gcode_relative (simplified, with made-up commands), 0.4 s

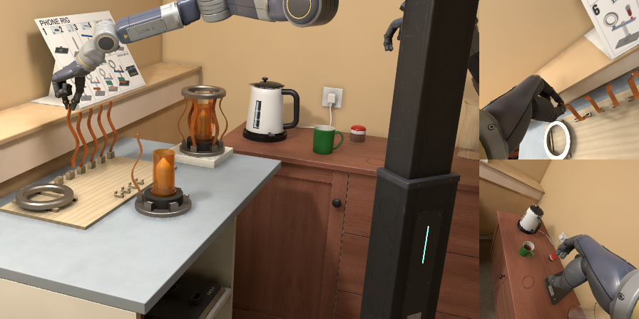R 404 -336 382, 20 0 -98, 98 0 20, 46, tips 15 16 124, 23 77 125, 6 77 125, -10 41 66, -21 39 59. L 540 684 233, 4 4 -100, -66 -75 -6, 0, tips 15 -40 124, 16 -54 125, 6 -45 64, -10 -42 57, -22 -42 53. Base. Camera -1107 981 637, 84 -43 -32, -44 -90 4

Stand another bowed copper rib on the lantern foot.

T1 G91 G1 X-0.1 Y-0.8 Z-0.3 A0.0 B0.0 C0.0 S46.4
T2 G91 G1 X-40.8 Y-25.4 Z18.7 A-0.4 B1.3 C21.7 S0.0
